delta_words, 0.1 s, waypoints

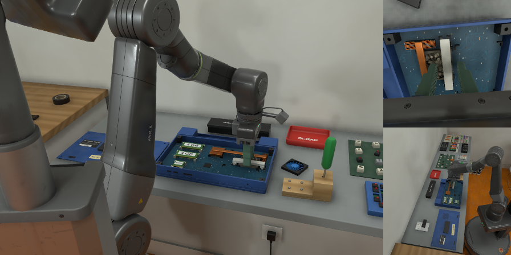R 132 572 869, 0 100 0, -33 0 -94, 32. Base. Camera 1438, -3 47 88, 100 5 0

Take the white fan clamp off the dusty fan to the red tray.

R down 8 tipaway 0 B500500500
